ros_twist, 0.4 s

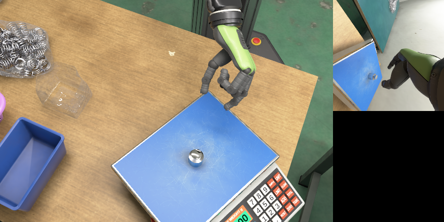R 510 -379 239, 38 -64 -67, 87 50 1, 27, tips 15 18 124, 15 76 125, 6 43 74, -10 41 66. Camera 822 -598 863, -45 16 -88, 34 94 -1

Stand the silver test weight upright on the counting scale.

twist: {linear: {x: -0.004, y: 0.003, z: 0.002}, angular: {x: 0.01, y: 0.00, z: 0.01}}
gripper: {position: 0.027}
thumb: {thumb_x: 0.000, thumb_y: 0.000, thumb_z: 0.000}
index: {index_x: 0.000, index_y: 0.000, index_z: 0.000}
middle: {middle_x: 0.000, middle_y: 0.000, middle_z: 0.000}
ring: {ring_x: 0.000, ring_y: 0.000, ring_z: 0.000}
